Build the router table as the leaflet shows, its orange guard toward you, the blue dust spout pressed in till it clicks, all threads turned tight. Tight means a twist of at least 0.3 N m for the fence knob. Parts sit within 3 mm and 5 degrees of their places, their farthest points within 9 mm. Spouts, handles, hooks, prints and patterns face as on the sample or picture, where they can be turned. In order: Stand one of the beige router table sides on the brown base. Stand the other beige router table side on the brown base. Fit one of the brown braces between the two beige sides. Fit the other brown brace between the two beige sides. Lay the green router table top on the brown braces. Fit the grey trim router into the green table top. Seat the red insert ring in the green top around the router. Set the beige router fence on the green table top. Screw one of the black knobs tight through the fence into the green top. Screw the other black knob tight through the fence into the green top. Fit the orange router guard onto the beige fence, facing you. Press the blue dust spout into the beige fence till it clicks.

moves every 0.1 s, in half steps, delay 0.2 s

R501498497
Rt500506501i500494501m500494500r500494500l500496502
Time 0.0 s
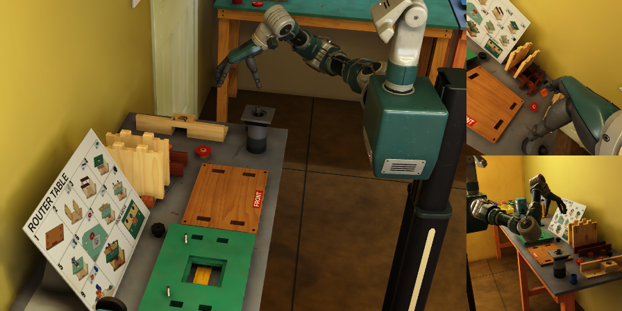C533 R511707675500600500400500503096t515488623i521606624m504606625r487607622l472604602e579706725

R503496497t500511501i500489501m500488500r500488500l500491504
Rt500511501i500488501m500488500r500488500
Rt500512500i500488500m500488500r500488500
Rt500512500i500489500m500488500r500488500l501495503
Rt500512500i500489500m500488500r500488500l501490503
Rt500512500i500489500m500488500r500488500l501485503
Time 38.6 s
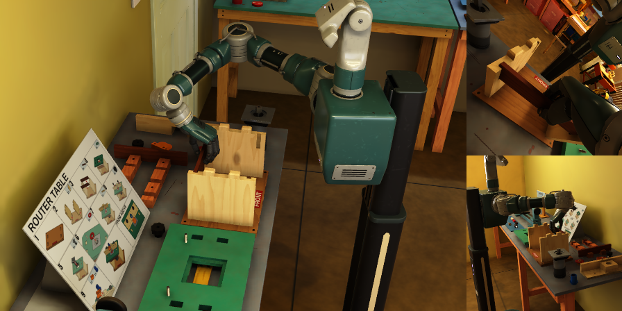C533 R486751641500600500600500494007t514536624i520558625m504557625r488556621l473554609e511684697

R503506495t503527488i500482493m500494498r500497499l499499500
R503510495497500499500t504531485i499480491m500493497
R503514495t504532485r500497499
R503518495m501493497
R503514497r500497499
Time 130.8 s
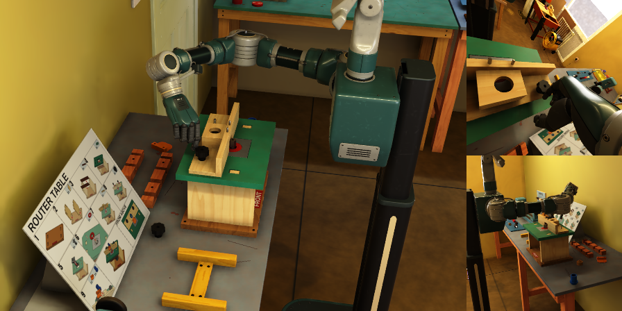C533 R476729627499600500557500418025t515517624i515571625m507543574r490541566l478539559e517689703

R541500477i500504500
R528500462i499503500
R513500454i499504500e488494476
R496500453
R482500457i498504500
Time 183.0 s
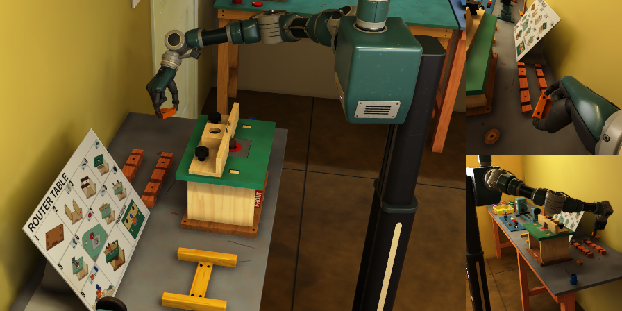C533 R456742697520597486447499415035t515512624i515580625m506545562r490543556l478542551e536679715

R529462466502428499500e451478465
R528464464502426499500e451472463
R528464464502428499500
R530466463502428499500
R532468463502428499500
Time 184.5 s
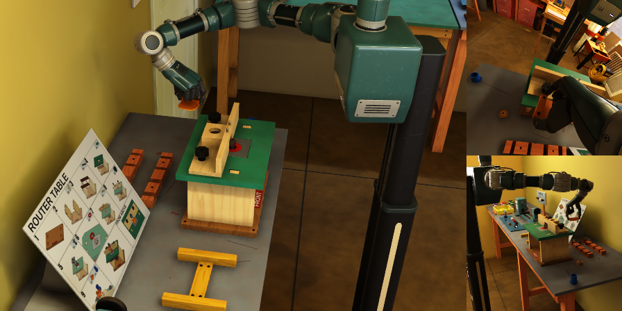C533 R476720672505597524596501474035t514513624i515580625m506545563r490543556l478542551e516654702

R538482461502430499500e484428469
R538482461502428499500e486420469
R538480461502430499500e490444474
R540486460499430498500e493462477
R536486461500428500500e495458477
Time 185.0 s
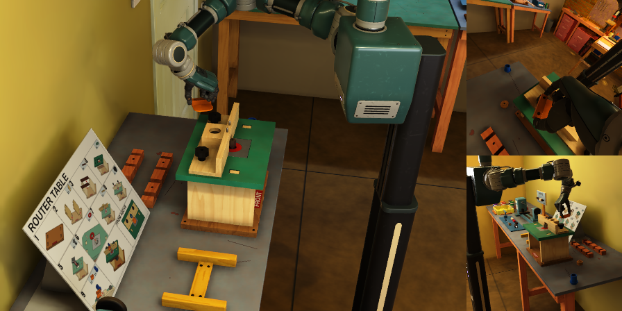C533 R485715662490597524593500537035t514513624i515580625m506545562r490543556l478542550e513640696

R538488461500428500500e495466478
R539490458500430500500e495480483
R540490456500430500500e494482481
R550494444500432500500e488486470
R555498436500438500500e484474449
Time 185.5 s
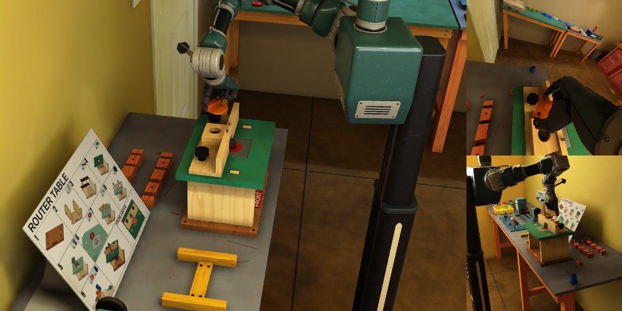C533 R494712652478597513553500585035t514513624i515580625m506545562r490543556l478542550e511632691

R549510443500458500500e481474441
R535520457500478500500e482490449
R519518479
hold
R502500499
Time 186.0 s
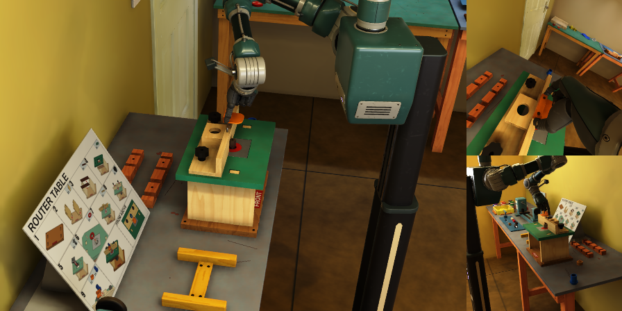C533 R504714639475597504516500599035t514513624i515580625m506545562r490543556l478542550e507629678

hold
hold
R501502496
R499506496503500501500
R501510497
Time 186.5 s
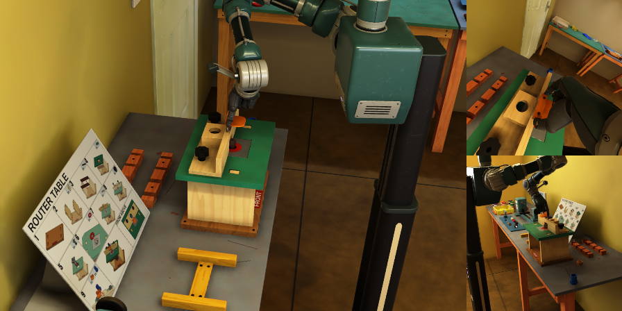C533 R504715639475597504517500599035t514513624i515580625m506545562r490543556l478542550e507629678

R501512497
R503514497
R504514499
R504510499
hold
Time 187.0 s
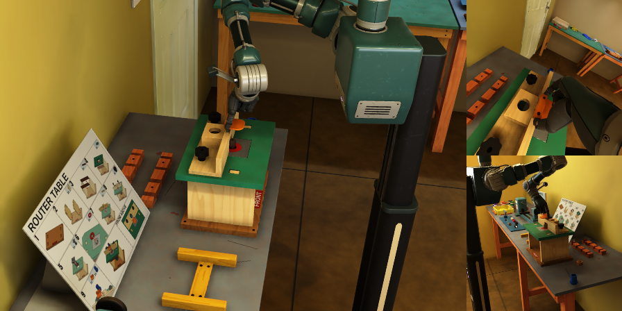C533 R504718638474597505517499599035t514513624i515580625m506545562r490543556l478542550e506631677

hold
hold
R501502497
R501506497
R501512497
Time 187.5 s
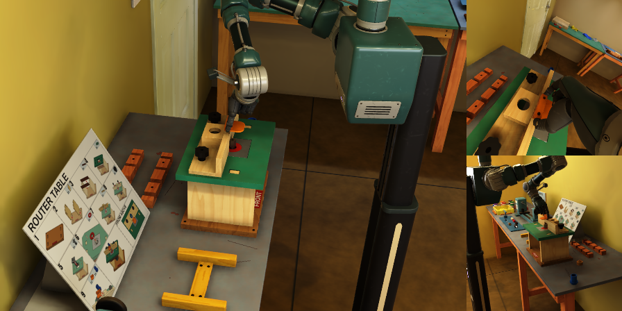C533 R504719639474596505517499599035t514512624i515579625m506545562r490543556l478542550e506632677

R504516499
R504512499t502519498
hold
hold
R501500497t501510499i501491499
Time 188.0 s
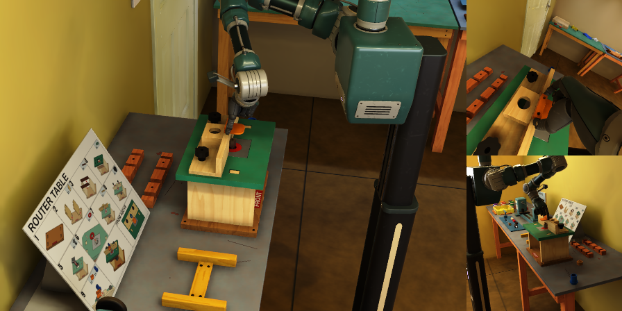C533 R504721639474596505517499599035t515512624i515579625m506545562r490543556l478542550e505633676

R503498497t499500500i500501500
R503498497t500499500
R503494497t500499500i500501500
R501482497t500498500i500502500
R501468497t500498500i500502500
R503462497t500492500i500508500m500499504r500498504l500499503
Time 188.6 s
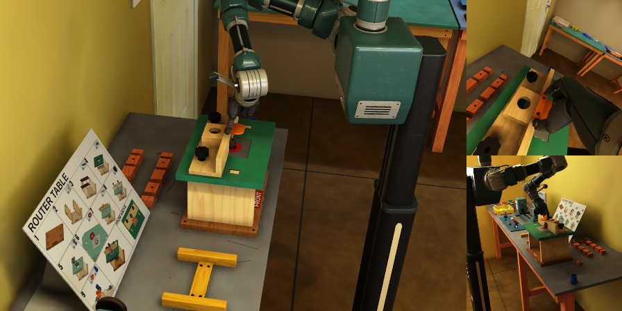C533 R504719638474597505517499599039t515510624i515582625m506545562r490543556l478542550e505632677

R503466497t500488500i500513500m500498507r500499503
R501478497t500484500i500516500m500498507r500498507l501498506
Rt500485498i500516498m500500507l500499503
Rm500500505r500500504
Rt500496499r500500502l500500502
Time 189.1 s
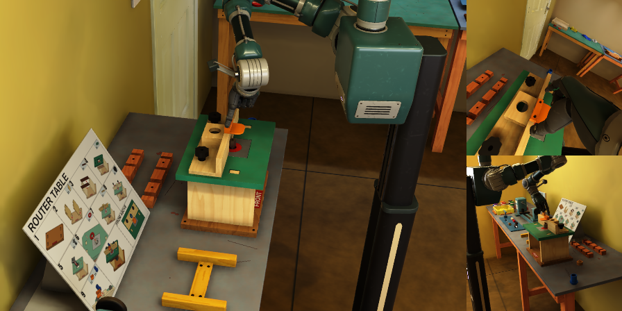C533 R504713638474597505517499599066t515492624i515602625m506543571r490541562l478540556e507628678

Rr500500502
Rm500500501
R504500499r500500502l501500502
R504502499
hold
Rl500499501
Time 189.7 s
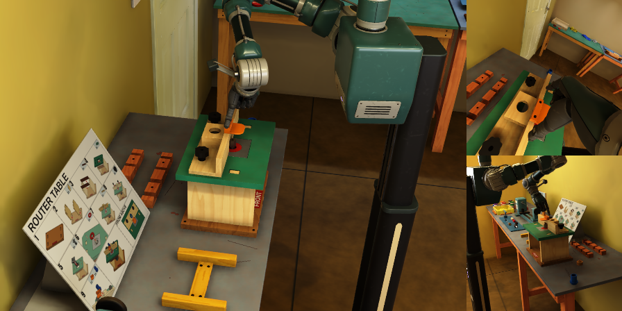C533 R504713638474597505517499599071t515488623i515603624m506543574r490541566l479540559e507628678

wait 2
Ri501502499
Ri503502499m499501511
Ri506503500m499515535
Ri507504499m499537547
Ri506503499m501557536
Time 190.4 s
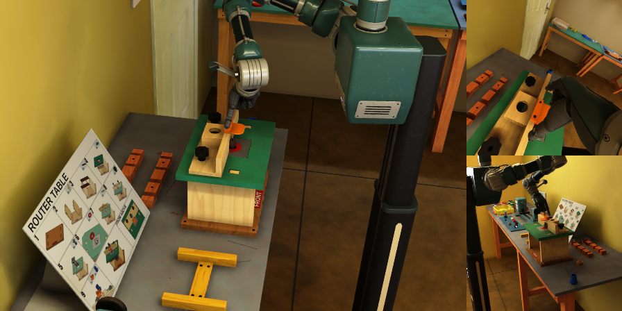C533 R504713638474597505517499599071t515488623i518603625m505545589r490541566l478539560e507629678

Rm501547516
Rm501528502
hold
hold
R505482515500502500500t500505501i500490501m500494500
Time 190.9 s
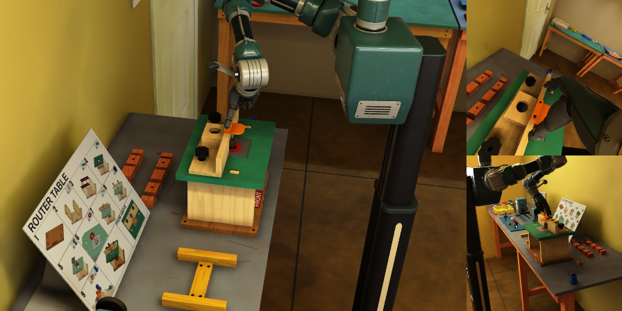C533 R504713638474597505517499599096t515488623i524606624m506605625r490541566l478539560e507628678

R510466539500510500500t500511501i500485501m500488500
R518470576499528498500t500512501i500486501m500488500e544480580
R524488603499548496500t500513500i500488500m500488500e558496603
R526504616498564494500t500512500i500488500m500488500e567514611
R525514612498572494500t500513500i500488500m500488500e570528608
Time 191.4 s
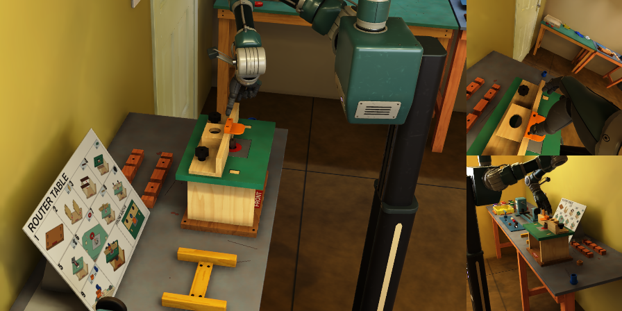C533 R507708652477597509534500594074t515501624i524588625m506592625r490541566l478539560e515625693

R521522607496576495500t500513500i500495500m500488500e575534598
R521528605496576495500i500495500m500495500e585536595
R523532604494576495500t500503500m500495500e590542585
R523534604494576495500t500498500i500499500m500499500e594550579
R522538602493576498500t500503500i500498500m500496500r500500499l500500499e598562570
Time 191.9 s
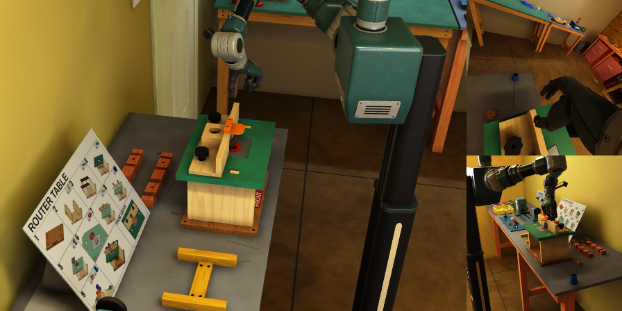C533 R513715681490598515585500553045t515517624i524576625m506577625r490541566l478539560e536634718

R521544600493576498500t500501500i500499500m500499500e602570562
R521548600494576500500t500504500i500497500m500498500e595566548
R521552600494576500500t500501500i499500500m501500500l501500500e584552534
R520556596492574502500i500501500e572538523
R519560593493574504500i500501500m500501500r500500501e557528515
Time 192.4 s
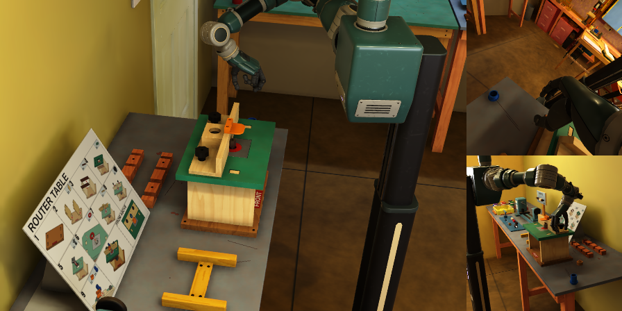C533 R519726708502599511599500488040t515519624i524574625m506574625r490541566l478539559e560649732

R518564591495574504500e545522509
R519568586495576504500
R518576578495576506500
R519584572496574508500
R515596560496566508500
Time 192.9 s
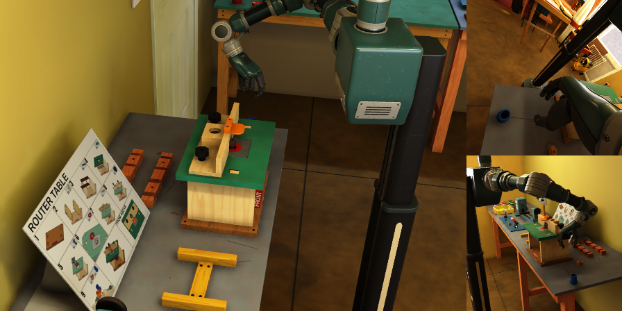C533 R524744731503600503570500428041t515519624i524575625m506575625r490541566l479539559e570655734

R511602549498554507500e463538489
R505592530499534504500e462550487
R507576515501518502500
R505544503501506502500
R503512497
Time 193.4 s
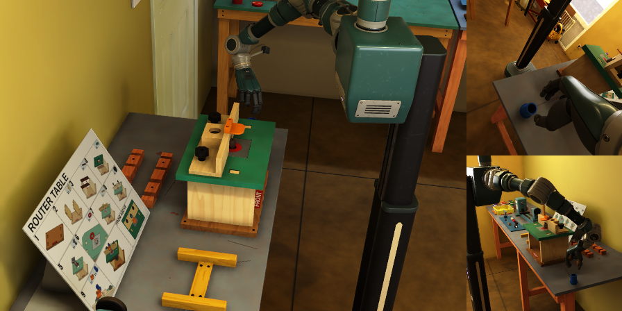C533 R526767742500600500536500407041t515519624i524575625m506575625r490541566l479539559e563664732

R505498496501500502500
hold
R501502497
R503524495
R506548494e479540486
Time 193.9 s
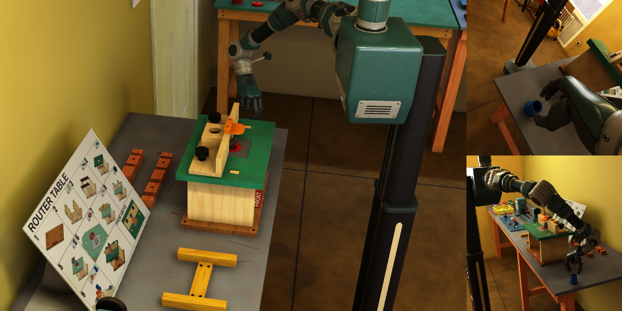C533 R526769743499600500535501406041t515519624i524575625m506575625r490541566l479539559e563665732

R506556494e482554483
R505552496
R503532497
R503510497501500502500
hold
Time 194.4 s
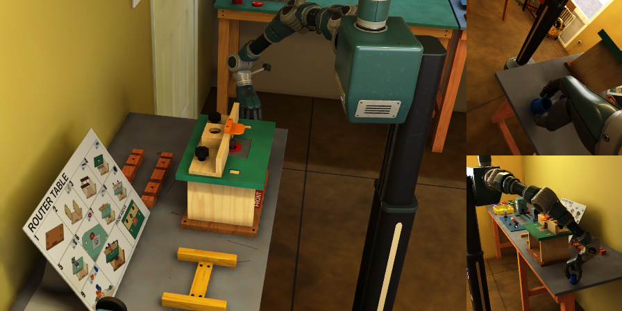C533 R527781742500600500536501407041t515519624i524575625m506575625r490541566l479539559e558674729

hold
R501498497
hold
Rt500506500i500494500m500494500
Rt500511500i500489500m500488500
Rt500512500i500488500m500488500
Rt500511500i500488500m500488500
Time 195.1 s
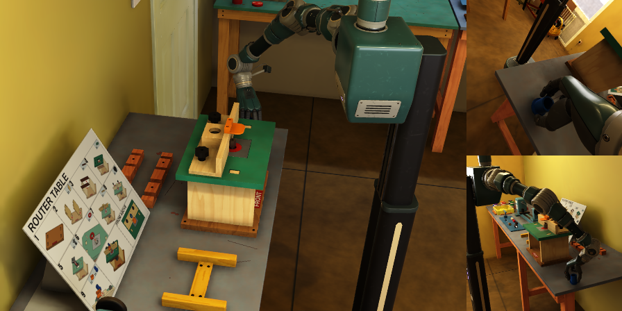C533 R527781742499600501535501406035t515522624i524572625m506572626r490541566l479539559e559674729

Rt500507498i499498499m500498498r500500499
Rt501517494i498496497m500496496r500500497l500500498
Rt502524491i498493496m500493495
Rt502521493i499490497r500500497l501500497
R499484492t502520494i499487497m499488496r500500497
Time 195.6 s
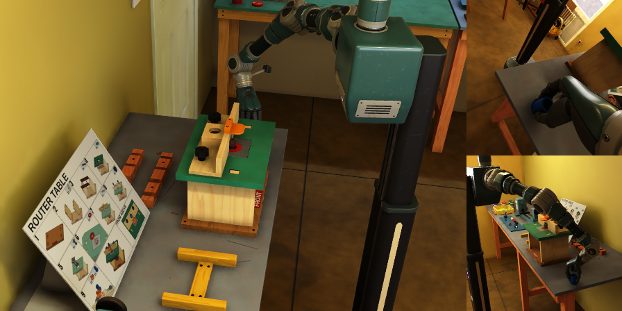C533 R527781742499600501535501406025t515528624i524568625m506568625r490541564l479539558e559674729

R495462485r500500497l501501497
R481442468500502500500r500500497
R464430440500506500500
R449426420500510500500i498489497r500500497l500500498
R444426409500514500500
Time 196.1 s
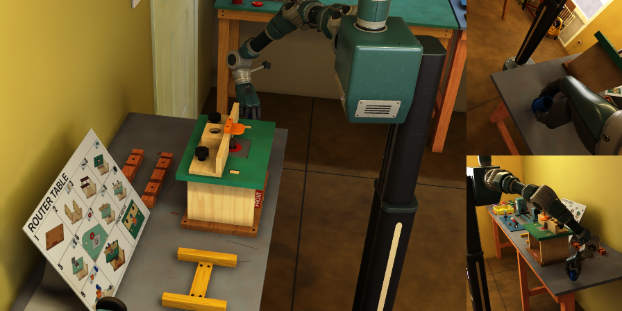C533 R524773738499600501534501406024t516527624i524566625m505566625r490540560l480540554e563667732

R444428409500516500500
R444426411500516500500r499501498l500501499
R449420413500516500500
R452416415498516501500
R458412415498516501500t501521494r500501499l500501499
